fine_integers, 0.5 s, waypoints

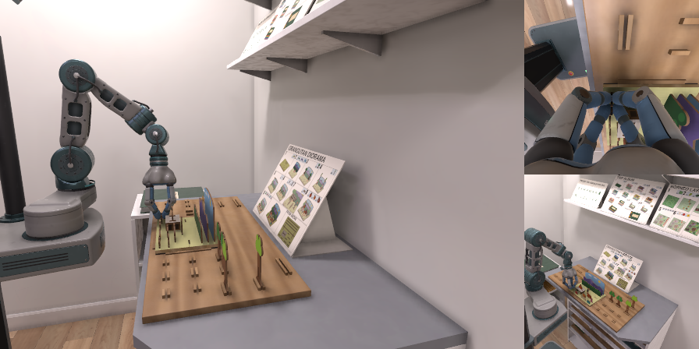R 353 57 56, -4 -23 -97, 58 -80 16, 8, tips 0 -13 157, 14 0 157, 0 13 158, -13 0 157. Base. Camera 200 -1030 410, 42 88 -20, 90 -43 1
35264,5734,5598,27909,8911,-1628,763,0,-1314,15686,1381,0,15657,0,1349,15756,-1321,0,15745,0,0,0

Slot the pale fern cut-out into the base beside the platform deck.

35267,5715,5553,27911,8912,-1627,2389,0,-2106,15772,2118,0,15746,0,2179,15728,-2239,0,15634,78,0,-3
